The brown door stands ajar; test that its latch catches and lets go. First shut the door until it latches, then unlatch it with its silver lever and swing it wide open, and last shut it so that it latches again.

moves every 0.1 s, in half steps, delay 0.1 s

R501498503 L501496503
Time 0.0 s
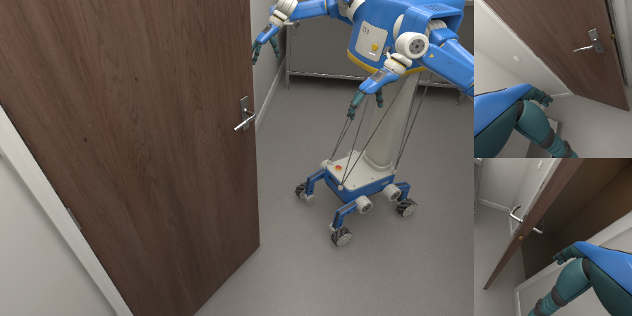C542 R519659588500600500408500460096t515488623i521606624m504606625e543645675 L594656477500600500592500540096t515512623i521394624m504394625e689647480

E510498
E535494
E569488
E600483
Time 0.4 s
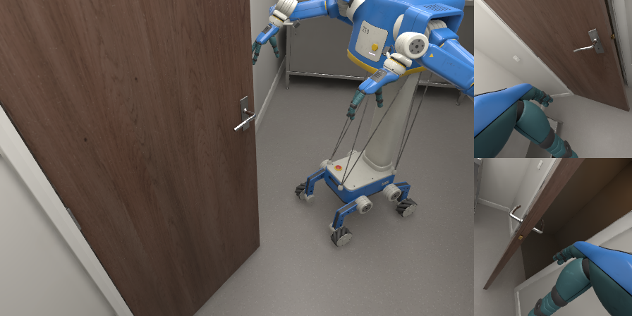C542 R519659588500600500408500460096t515488623i521606624m504606625e543645675 L593656477500600500592500540096t515512623i521394624m504394625e689647480

E621480
L503498503 E623479
E608482
E577487
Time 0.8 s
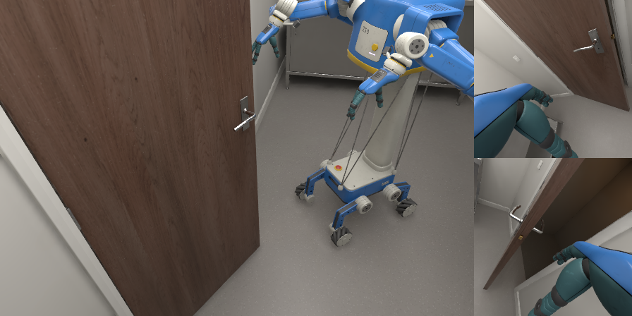C542 R519659588500600500408500460096t515488623i521606624m504606625e543645675 L594656477500600500592500540096t515512623i521394624m504394625e689647480

hold
hold
hold
hold
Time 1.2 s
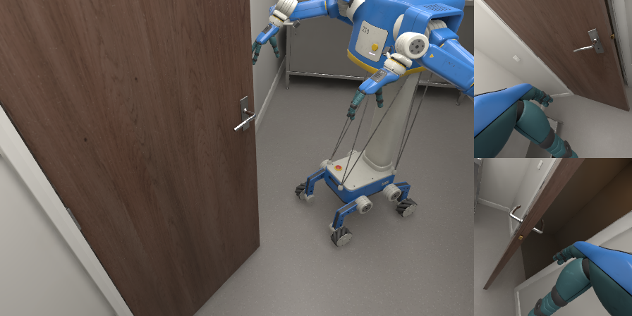C542 R519659588500600500408500460096t515488623i521606624m504606625e543645675 L594656477500600500592500540096t515512623i521394624m504394625e689647480

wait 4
R503502504 L501494504
R503508504e500510500 Le495502497
R501514504e500518500 Le493506495
R500518502e500524498 Le493510495
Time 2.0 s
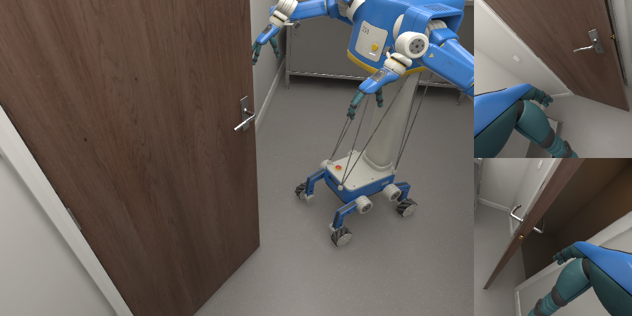C542 R519660588500600500408500460096t515488623i521606624m504606625e543646675 L593656477500600500592500540096t515512623i521394624m504394625e689647480

R500522502e500526498 Le493508493
R500528502e500532500 Le491510494
R501532504e500536500 Le491512494
R501534504e500538500 Le491512494
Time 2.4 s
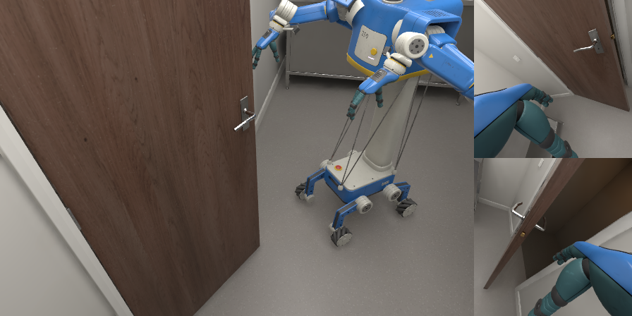C542 R519665588500600500408500460096t515488623i521606624m504606625e543651675 L593656477500600500592500540096t515512623i521394624m504394625e687649479

R503540504e500542500 Le491512494
R503542504e500544500 Le489512494
R500542502e500544500 Le489510494
R500544502e500544500 Le491510496
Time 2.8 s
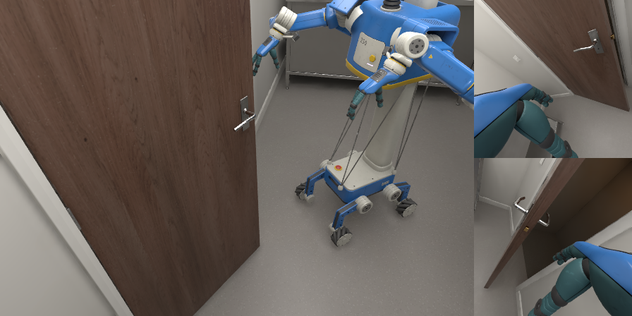C542 R519674588500600500408500460096t515488623i521606624m504606625e543659675 L593656477500600500592500540096t515512623i521394624m504394625e686652477

R500546502e500546500 Le491510496
R501546504e500548500 Le491512496
R501544504e500548500 Le491510498
R501542504e500546500 Le491510498
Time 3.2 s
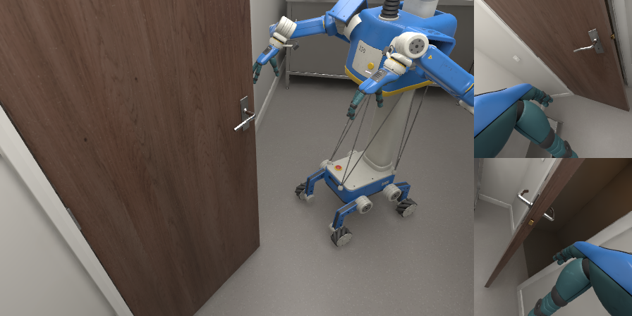C542 R519683588500600500408500460096t515488623i521606624m504606625e543668675 L593656477500600500592500540096t515512623i521394624m504394625e684654477

R502540502e500544498 Le492508500
R502536502e500542498 Le494508501
R500532502e500540498 Le494506501
R501528504e500536498 L502498502e495506503
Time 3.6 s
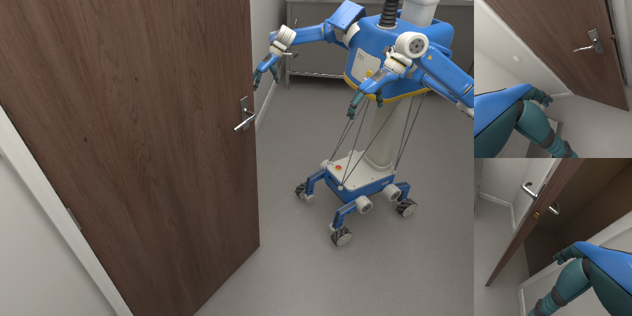C542 R519692588500600500408500460096t515488623i521606624m504606625e543677675 L593656477500600500592500540096t515512623i521394624m504394625e682656477

R501526504e498532498 Le496506503
R500520502e498524500
R500514502e500518500
R502510502e500510502
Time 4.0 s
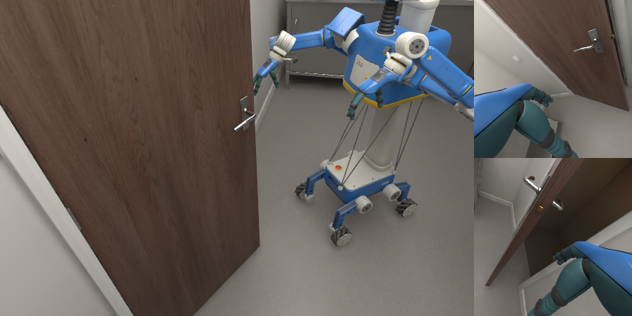C542 R519697588500600500408500460096t515488623i521606624m504606625e543684675 L594656477500600500592500540096t515512623i521394624m504394625e682657477

Re500508502
hold
R501498504
hold
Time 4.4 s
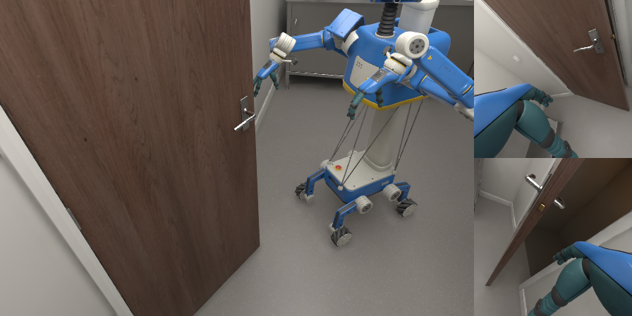C542 R519699588500600500408500460096t515488623i521606624m504606625e543685675 L594656477500600500592500540096t515512623i521394624m504394625e682657477

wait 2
Le489510496
Le471534489
Le450552486
Le438562486
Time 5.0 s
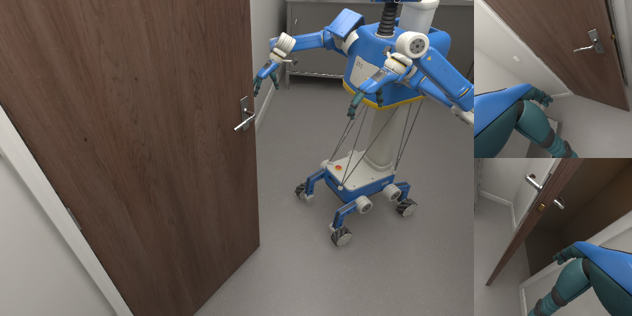C542 R519699589500600500408500460096t515488623i521606624m504606625e543685675 L594656477500600500592500540096t515512623i521394624m504394625e679660476

Re500502500 Le431558491
Le430552496
Le443540499
Le465522501
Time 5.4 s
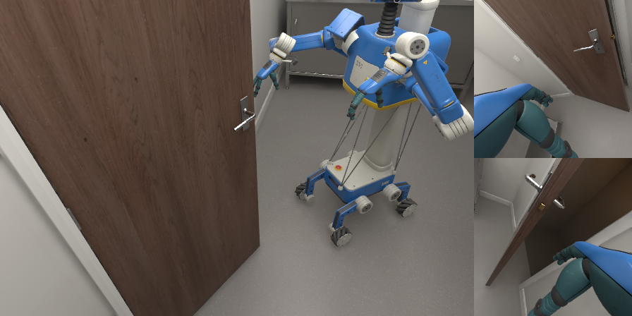C542 R519699588500600500408500460096t515488623i521606624m504606625e543685675 L593656477500600501592500540096t515512623i521394624m504394625e667671474

hold
hold
hold
L503500504495498507500t500495501i500505501m500506500e520502500
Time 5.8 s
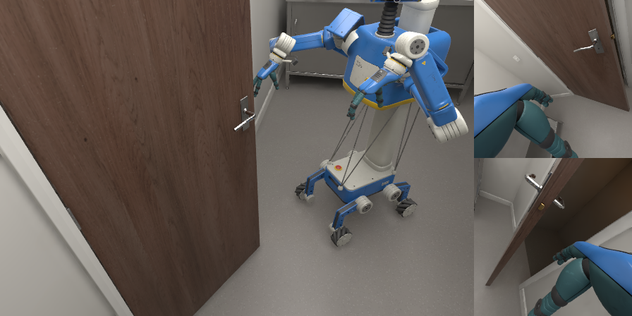C542 R519699589500600500408500460096t515488623i521606624m504606625e543685675 L594656477500600500592500540096t515512623i521394624m504394625e662674474

L505502503491496516500t500489501i500512501m500512500e543508502
L507504503487496525500t500488501i500514501m500512500e564518503
L509506502484494532500t500493501i500505500m500499500e571524508
L509510502482494534500t500490501i500505501m500502500e564542512
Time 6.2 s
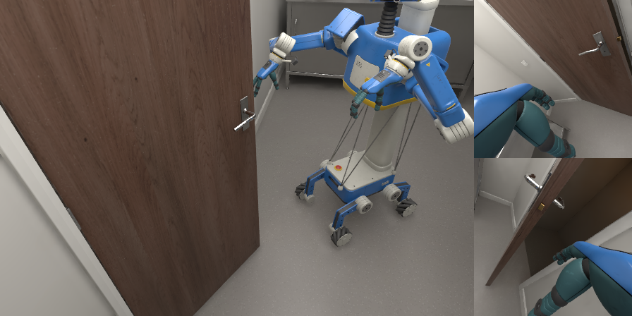C542 R519699589500600500408500460096t515488623i521606624m504606625e543685675 L594657477488599494590514542080t515501624i521407626m504405625e670675475

L507508503481494537500t500496500i500502500m500505500
L507510503481494537500m500505500
L507510503481492537500m500505500
L506510501481492537500t500491500i500504500m500503500
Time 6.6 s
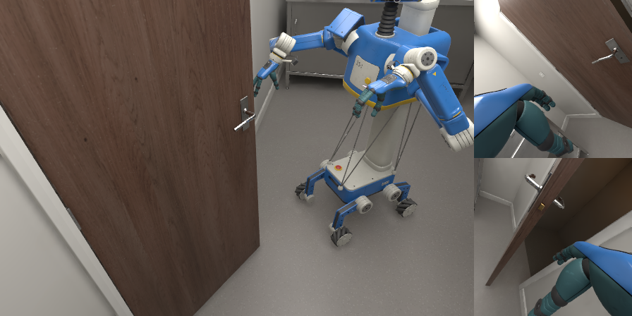C542 R519699589500600500408500460096t515488623i521606624m504606625e543685675 L594659476465591480581540542072t515496625i521410626m504408625e679687478

L507510503482492534500t500501500i500499500m500501500
L507508503485494527500i500499500m500501500
L507506503488496521500
L502502502494498511500
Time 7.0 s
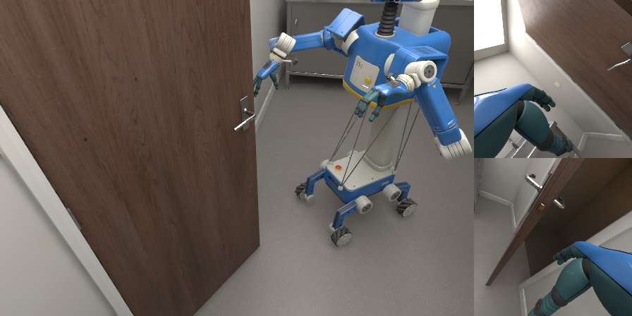C542 R519699589500600500408500460096t515488623i521606624m504606625e543685675 L594661476447579468568561540071t515496625i521410626m504410625e682704484

hold
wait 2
L503496504
hold
B500501498
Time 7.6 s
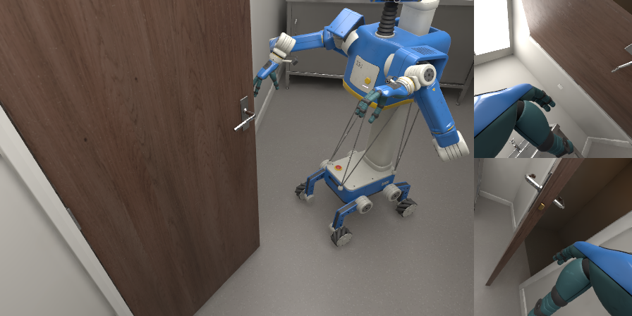C542 R519699589500600500408500460096t515488623i521606624m504606625e543685675 L594661475445577467566564540072t515497625i521409626m504410625e682708486

B499506493
B497512486
B495519478
B494526471
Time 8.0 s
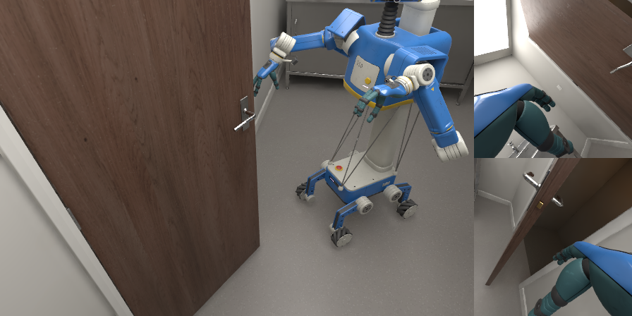C542 R520699590500600500408500462096t515488623i521606624m504606625e546685676 L592661476445577468567564538072t515497625i521409626m504410625e681708483

B494533463
B493538456
B492544449
B491549443
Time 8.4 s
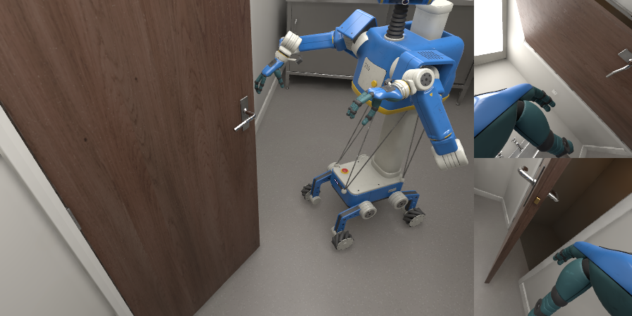C542 R526699594500600500404500472096t515488623i521606624m504606625e560685676 L586661473441577474570564531072t515497625i521409626m504410625e675708471

B490554438
B489558433
B489562428
B489565424
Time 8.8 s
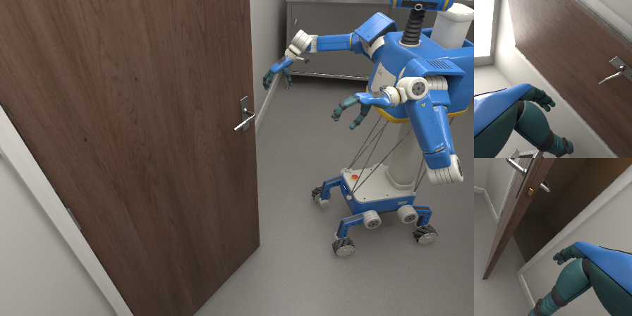C542 R537699600500600500401500490096t515488623i521606624m504606625e585685674 L574661469438577485575564518072t515497625i521409626m504410625e661708452

B489569420
B489570419
B489572417
B488573416
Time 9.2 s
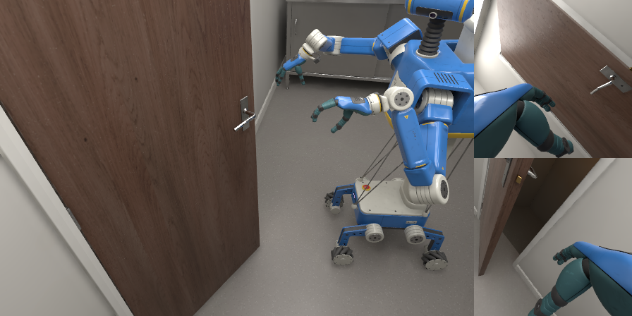C542 R551699604500600500401500513096t515488623i521606624m504606625e616685665 L558661468436577500577564500072t515497625i521409626m504410625e638708431

B488574415
B489572416
B489572416
B488571418
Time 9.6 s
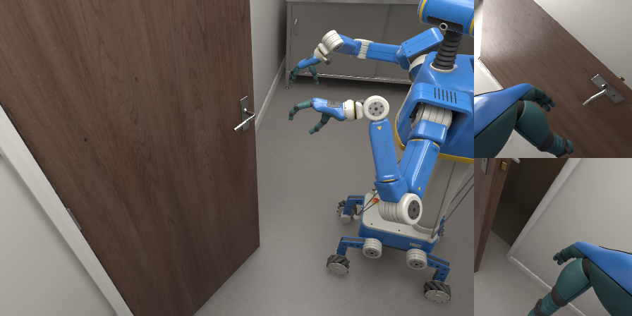C542 R568699603500600500407500537096t515488623i521606624m504606625e646685648 L540661471438577516574564481072t515497625i521409626m504410625e608708415

B489569421
B490565425
B490563427
B489558432
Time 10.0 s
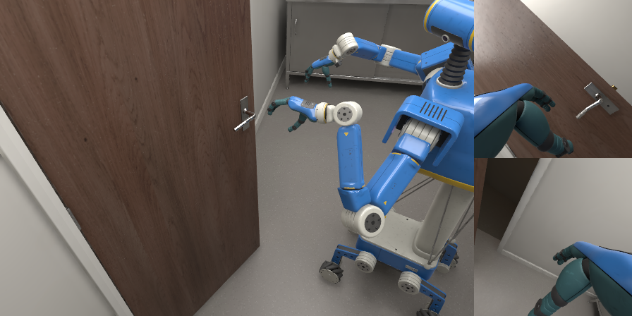C542 R583699600500600500419500558096t515488623i521606624m504606625e669685624 L524661477443577530568564464072t515497625i521409626m504410625e578708408

B490553437
B491549442
B492544449
B492539456
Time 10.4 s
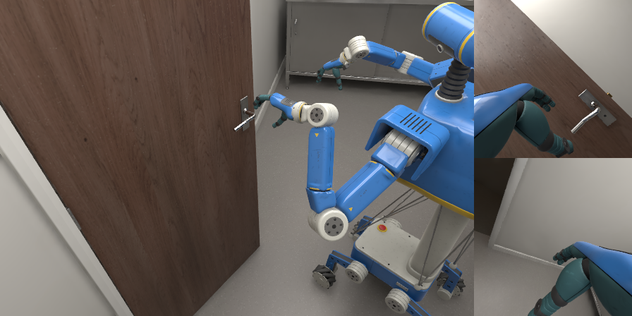C542 R594699595500600500431500573096t515488623i521606624m504606625e684685602 L513661486450577541560564452072t515497625i521409626m504410625e553708407

B493533462
B495527469
B496520476
B497513484
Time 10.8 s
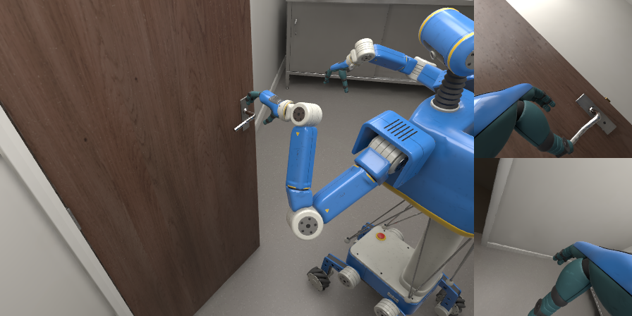C542 R600699590500600500440500580096t515488623i521606624m504606625e690685587 L507661491455577546554564445072t515497625i521409626m504410625e537707409

B498506492
hold
hold
hold
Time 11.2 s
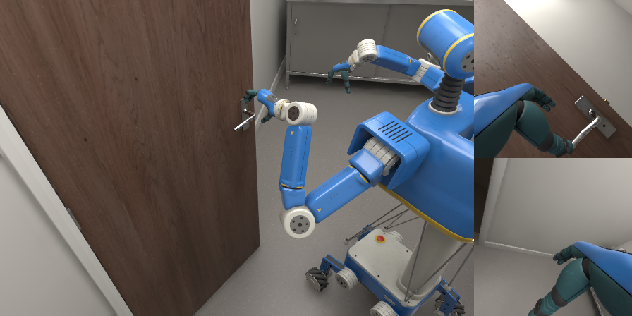C542 R602699589500600500443500582096t515488623i521606624m504606625e692685584 L506661493457577547552564443072t515497625i521409626m504410625e533707410

hold
hold
L494510502t500496500i500504500m500505500
L488522508
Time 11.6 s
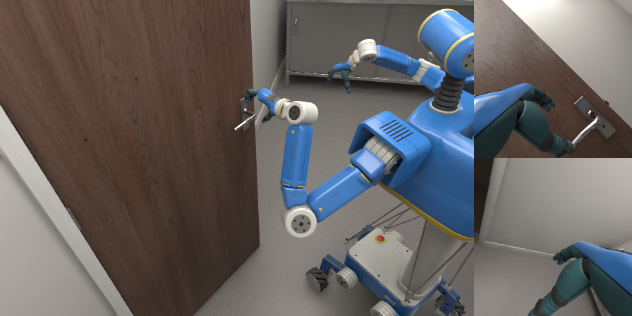C542 R602699590500600500443500582096t515488623i521606624m504606625e692685584 L506661494457577547552564443072t515497625i521409626m504410625e534708410

L480538516m500505500
L474546520t500497500i500504500m500505500
L470554522t500497500i500504500m500505500
L468556524t500497500i500504500m500505500
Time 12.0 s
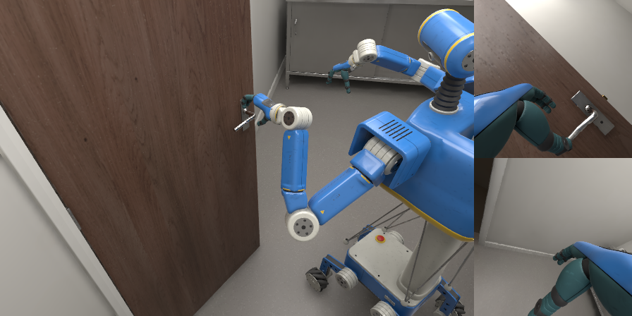C542 R602699590500600500443500582096t515488623i521606624m504606625e692685584 L502668496457577547552564443064t515493625i521414626m504416625e537713410

L470554524t500497500i500504500m500505500
L472552526t500496500i500505500m500505500
L476546524t500496500m500505500
L478542524t500496500i500505500m500505500
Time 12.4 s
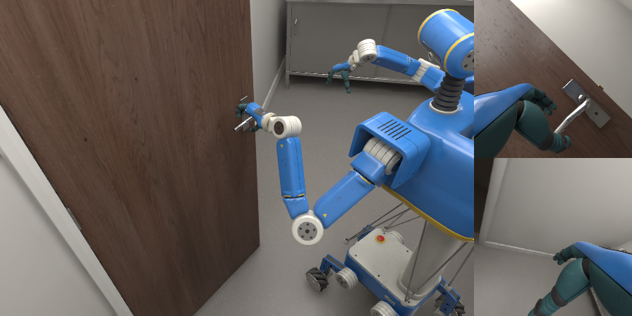C542 R602699590500600500443500582096t515488623i521606624m504606625e692685584 L496679501457577547552564443054t515489625i521419626m504422625e541719410

L480534520t500496500i500505500m500505500
L482530518t500496500i500506500m500505500
L488522514t500495500i500506500m500505500
L494514510t500495500i500506500m500505500
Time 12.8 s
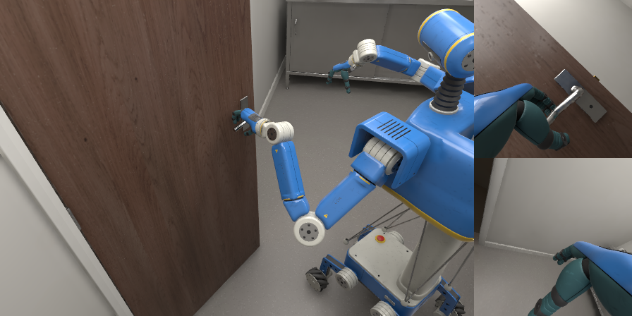C542 R602699590500600500443500582096t515488623i521606624m504606625e692685584 L491688506457577547552564443043t515485625i521425626m504428625e544723412

L498506504t500495500i500506500m500505500
Lt500495500i500506500m500505500
Lt500495500i500506500m500505500
Lt500494500i500506500m500505500
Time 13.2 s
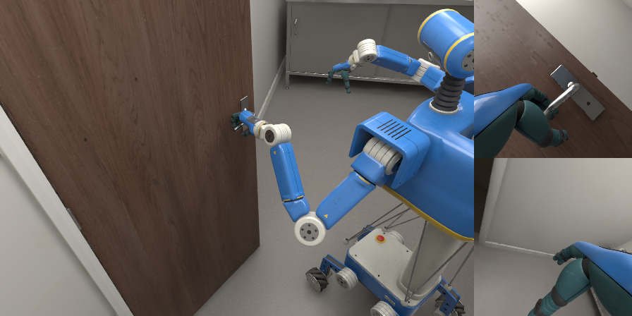C542 R602699590500600500443500582096t515488623i521606624m504606625e692685584 L490690507457577547552564443031t515479625i521432626m504434625e545724412

Lt500494500i500506500m500505500
Lt500494500i500506500m500505500
Lt500494500i500507500m500505500
Lt500494500i500507500m500506500
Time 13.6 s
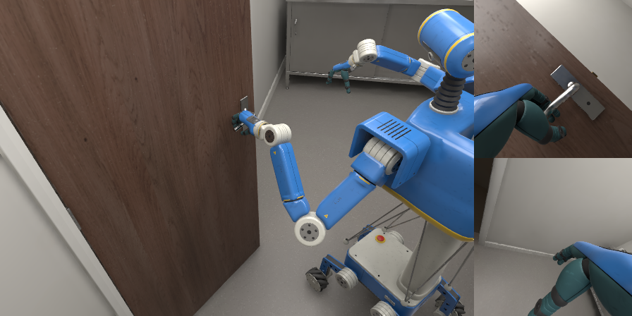C542 R602699590500600500443500582096t515488623i521606624m504606625e692685584 L490690507457577547552564443018t516473625i521440626m504440626e545724412

L502496500t499494500i500507500m500506500
Lt499494499i500506499m500506499
Lt500494499i500503499
L504494500t500494500m500503500
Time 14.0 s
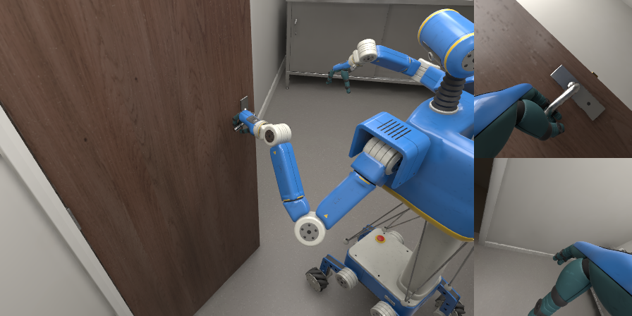C542 R602699590500600500443500582096t515488623i521606624m504606625e692685584 L490690507457577547552564443005t515466625i521446626m504447626e545724412

L506492498
Lt500496500
Li500502499
Lt501488496i499509497m500504498
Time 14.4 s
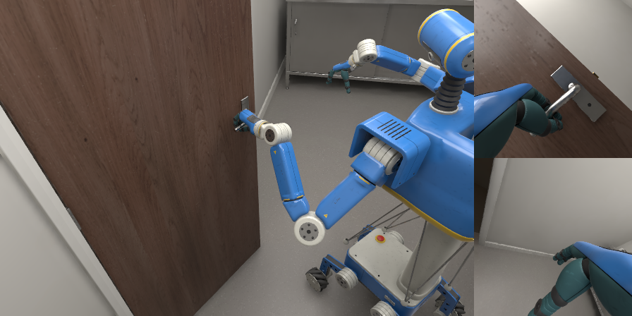C542 R602699590500600500443500582096t515488623i521606624m504606625e692685584 L490689507457577547552564443000t515460625i521448625m504450626e544724413

Lt503477490i498517493m500508496
L498498504500498500500t504470485i498521490m500510494
L490498514500496500500t503479490i498515493m500507496
L478500526500494500500t504475487i496517491m501507496
L464502538500492500500t506471484i498521489m502508496
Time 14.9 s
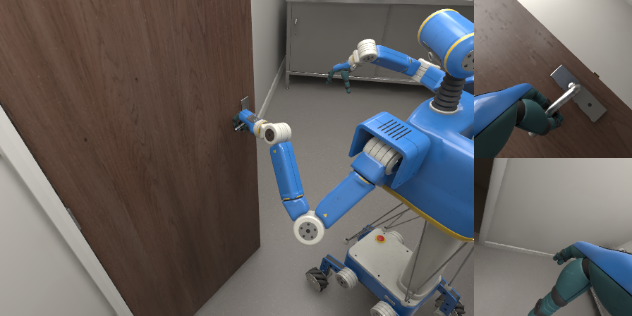C542 R602699590500600500443500582096t515488623i521606624m504606625e692685584 L489690508456577547553564444000t513455623i521451625m503454623e544724414

L450506548500490500500
L438510558500488500500
L430512564500486500500m499509494
L424508564500482502500
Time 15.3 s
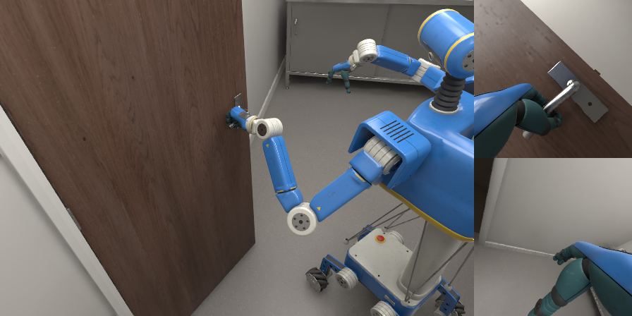C542 R602699590500600500443500582096t515488623i521606624m504606625e692685584 L480692517454577544556564448000t515455623i521450625m507453624e540723424

L418502562500482502500
L414500562500482500500
L414498558500482500500
L414498554500480500500
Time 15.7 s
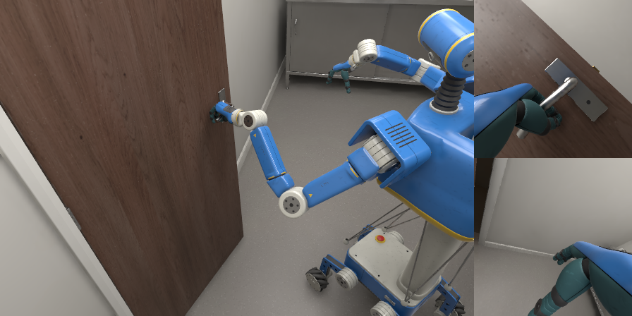C542 R602699590500600500443500582096t515488623i521606624m504606625e692685584 L463693529448577538562564455000t514454622i521450625m504454623e535720440

L412496552500480500500m501507495
L410494550500480502500
L410496546502482502500m502508496
L412496540502482502500
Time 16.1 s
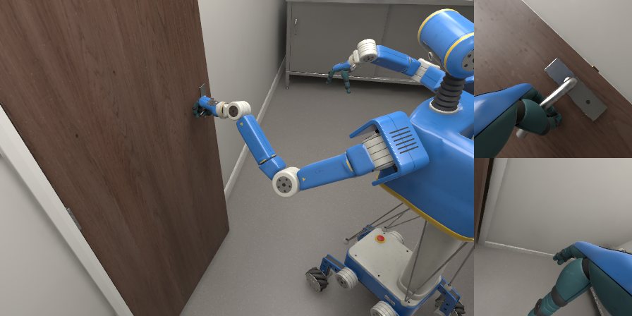C542 R602699590500600500443500582096t515488623i521606624m504606625e692685584 L445693540444577531568564463000t513454622i521450625m503454623e532712457

L420496534500486500500i498522488
L432496526500490500500t506476488i498519490m502505496
L444496518t505477489i498518491
L460496510500496502500t506477488
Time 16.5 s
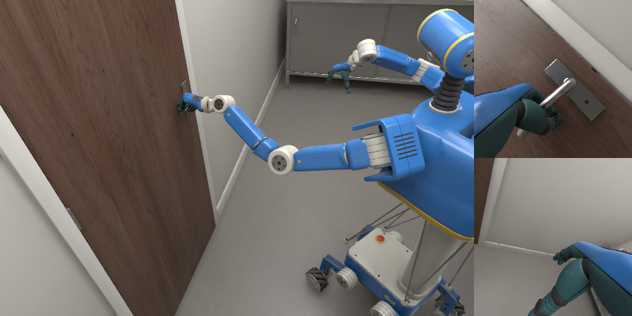C542 R602699590500600500443500582096t515488623i521606624m504606625e692685584 L428693547441577525571564470000t513454622i521451625m503454624e529699471

L470496508t506472484i497522488m502506496
L494496500500500498500i497521488m501506496
Li497522489m502507497
hold
